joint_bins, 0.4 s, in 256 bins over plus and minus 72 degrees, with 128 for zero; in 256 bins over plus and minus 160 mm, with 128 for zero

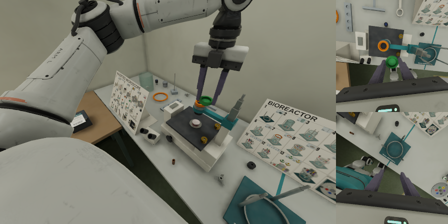R joints 125 62 -85 127 126 -107 56, 291 -241 1147, 0 1 -100, 26 -97 -1, 61. L joints 115 28 -94 83 112 -100 60, 484 132 1132, -1 -1 -100, 7 -100 1, 44. Torso joints 388. Base. Head 36 42. Camera 137 49 1364, 60 44 -67, 59 -81 0

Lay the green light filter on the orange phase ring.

128 128 128 128 128 128 128 122 124 125 123 108 123 129 110 70 128 128 128 128 128 128
